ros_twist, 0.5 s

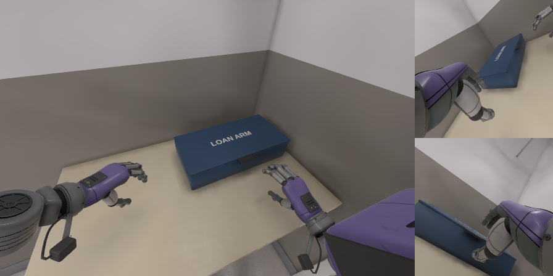R 359 -306 882, 82 5 -58, 58 3 82, 60, tips 15 9 124, 21 85 125, 4 84 125, -13 85 121. L 450 79 922, 23 -25 -94, -63 70 -34, 50, tips 15 -14 124, 21 -79 125, 4 -79 125, -13 -79 122. Base. Head -20 41. Camera 169 -29 1309, 70 -26 -66, -34 -94 0

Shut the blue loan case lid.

finished: true
